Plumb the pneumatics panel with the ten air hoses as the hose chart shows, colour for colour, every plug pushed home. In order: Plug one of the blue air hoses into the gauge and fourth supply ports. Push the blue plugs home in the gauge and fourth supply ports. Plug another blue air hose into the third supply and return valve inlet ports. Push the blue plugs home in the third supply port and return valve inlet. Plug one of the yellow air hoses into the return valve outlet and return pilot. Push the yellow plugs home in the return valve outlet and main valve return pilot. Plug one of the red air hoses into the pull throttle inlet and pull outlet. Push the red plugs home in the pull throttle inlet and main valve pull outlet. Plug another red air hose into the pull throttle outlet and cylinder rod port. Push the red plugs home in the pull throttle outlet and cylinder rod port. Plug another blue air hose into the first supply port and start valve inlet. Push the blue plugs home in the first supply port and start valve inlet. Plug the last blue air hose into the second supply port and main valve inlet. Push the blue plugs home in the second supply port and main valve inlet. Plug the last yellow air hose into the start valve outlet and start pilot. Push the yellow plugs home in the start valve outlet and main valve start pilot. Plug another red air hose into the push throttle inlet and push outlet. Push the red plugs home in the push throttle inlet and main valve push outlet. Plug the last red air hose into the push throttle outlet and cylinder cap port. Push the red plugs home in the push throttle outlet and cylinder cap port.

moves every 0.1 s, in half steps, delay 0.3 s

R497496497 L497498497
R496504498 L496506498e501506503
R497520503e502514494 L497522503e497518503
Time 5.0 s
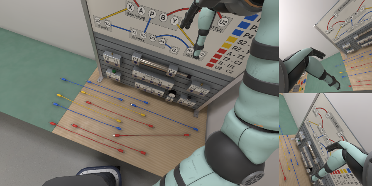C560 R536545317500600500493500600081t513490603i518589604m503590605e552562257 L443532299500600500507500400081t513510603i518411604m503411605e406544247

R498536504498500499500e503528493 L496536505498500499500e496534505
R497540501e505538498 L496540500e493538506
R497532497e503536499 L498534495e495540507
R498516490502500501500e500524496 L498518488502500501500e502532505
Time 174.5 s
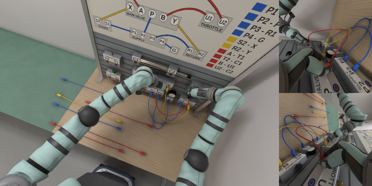C560 R587642339516583553403505523002t516530604i513550606m506538553e574640259 L547653352512584554405495530002t514471604i515450605m505462552e462636300

R486496466t501498500i500501500 L487496470
R489494476t501498500i500501500e494514498 L491494475
R492496488t499499500m500499502 L493496486t500501500m500501502
R495498496t498499500i500501499m500500504 Li499500500m500501505
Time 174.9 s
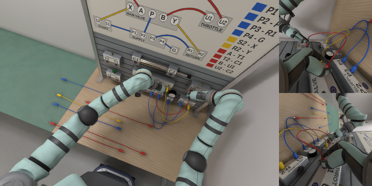C560 R585642334517583553403505523005t516528604i513552606m506538553e575647256 L545654349512583554405495529004t513472604i515449605m505462552e459641301

Rt497499500i500500499m500498505 Li498499500
Rt497502500i500494500m499500508 L498496499t499499500i498500500m500501508
Rt498505500i500495500 Lt499496500i499503500
Ri501494500
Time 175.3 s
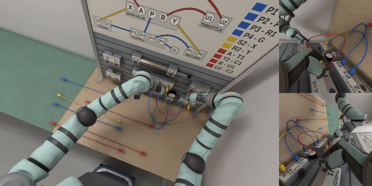C560 R585642333517583553403505523006t515526604i513553605m506537557e575648256 L545654347512584554405495529004t513473604i514449605m505463556e458642301

Rt500505500i501493499m500500501 Lt500496500i500504500
Rt500505500 Lt500497500i500504500
Rt500505500i501494499 Lt500497500i500504500
Rt500506500 Lt500497500i500504500
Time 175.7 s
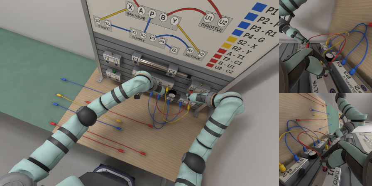C560 R585642333517583553403505523000t513531605i514546606m505537563e575648256 L545653347512584554405495529000t513469604i513452605m505464562e458641301

Rt500507499i501494498 Lt500496500i501505500
Rt500508497i501492497 Lt500495500i501505499
Rt501518492i503481492m500500498 Lt500494500i501506499
Rt503527487i506472486m500500497 Lt500493499i500502499
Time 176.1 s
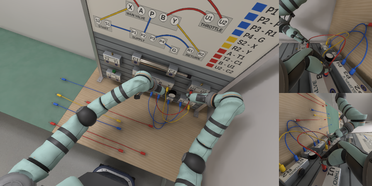C560 R585642332517583553403505523000t513533606i514546606m505536563e575648256 L545653347512584554405495529000t513468605i514455606m505464562e458641301

Rt503530485i506470484 Lt501488495i502513495m500500499
Rm500500497 Lt502478490i504524489m500500497
Lt504471485i507531484
Rm500500497 Li506530484m500500497
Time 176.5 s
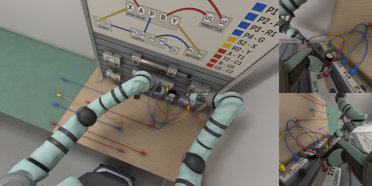C560 R585642332517583553403505523000t513533605i514544606m505536560e575648256 L545653347512584554405495529000t513466605i513453606m505464562e458641301

Lm500500497
Rm500500497
Lm500500497
Rm500500498 L497498501
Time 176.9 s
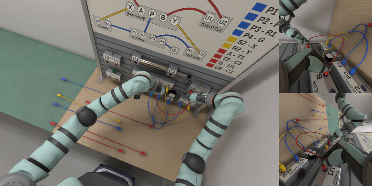C560 R585642332517583553403505523000t513533605i514544606m505537556e575648256 L545653347512584554405495529000t513467605i514456606m505464557e458641301

R498498504m500501498 L498498504m500500498
R501498509 L499498506m500500498
R503498514 L500500511
R504500517 L502500516m500499498
R505502519m500500499 L502502520
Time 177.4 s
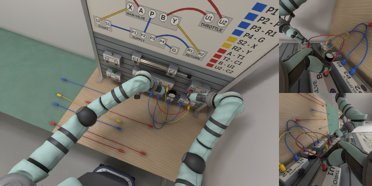C560 R585642333516583553403505523000t513533605i514544606m505537553e574647257 L545653347512584554405495530000t513467605i514456606m505463554e459641301

R507504520t503526489i505476488 L503504523
R506504522t502523490i504478489m501500500 L503504523
Rt501522490i504479490m500500501 L503506523
R504502515t501523489i504478488
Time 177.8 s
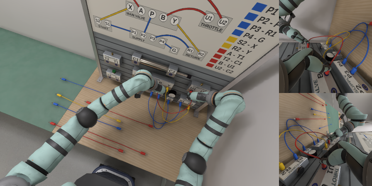C560 R586642334516583553403505523000t514536605i515541605m505538553e574644258 L545653348512584554405495530000t513467605i514456606m505463553e461639300

Rt501524488i504477488
Rt501526487i504476486 L501506518
Rt501527486i504474485
Rt501528486
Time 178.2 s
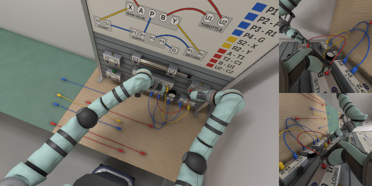C560 R586642335516583553403505523000t515536605i515542605m505538554e574643258 L546653349512584554405495530000t514467605i514456606m505463553e461638300

Ri504473484m500500499
hold
Rt501528485
Lt503471485
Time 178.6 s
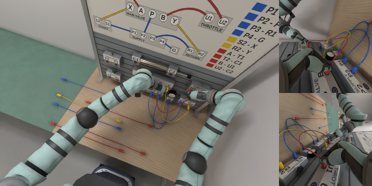C560 R586642335516583553403505523000t515536605i515542605m505538553e574643258 L546653349512584554405495530000t514467605i514456606m505463553e461638300

R502506510t500521490i503479489m500500501 L497506512t502477489i504522489m500500501
R499506502t499504497i500496497m500500505 L495506502t500494496i500505497m500500505
R498504499t498489499i498512500m500498507 L496504500t500509499i499490499m500501507
R498500499t499487499i498516500m500499507 L495500502t500512499i499487499m500500505
R496488494t499489500i498518501m500500505 L493488495t499513500i499486500m500500502
